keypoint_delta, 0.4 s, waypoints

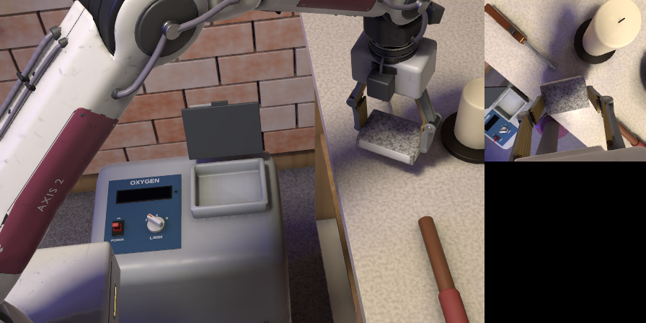R 159 791 721, 8 99 9, 86 -3 -51, 89. Camera 1704, -6 76 65, 100 8 0

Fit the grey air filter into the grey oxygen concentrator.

R486475491505501499498500503
